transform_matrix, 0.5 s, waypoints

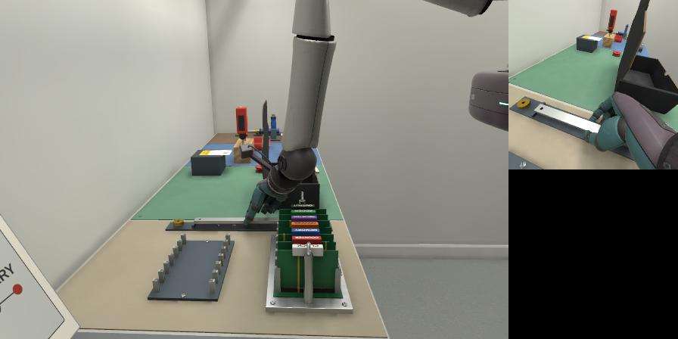R 581 -170 27, 50 5 -87, 10 -99 0, 7, tips 15 31 125, 15 62 126, 7 44 74, -10 40 66, -21 39 59. Base. Camera 410 644 385, 18 -95 -27, -98 -17 -3
matrix: 0.862 0.102 0.496 0.581 0.088 -0.995 0.052 -0.170 0.499 -0.001 -0.867 0.027; gripper: 0.007; thumb: 0.015 0.031 0.125; index: 0.015 0.062 0.126; middle: 0.007 0.044 0.074; ring: -0.010 0.040 0.066; little: -0.021 0.039 0.059
base: 0.000 0.000 0.000

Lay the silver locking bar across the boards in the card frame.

matrix: 0.862 0.095 0.497 0.581 0.082 -0.995 0.048 -0.170 0.499 -0.001 -0.866 0.042; gripper: 0.000; thumb: 0.016 0.045 0.121; index: 0.017 0.049 0.121; middle: 0.007 0.044 0.069; ring: -0.010 0.040 0.061; little: -0.020 0.039 0.055
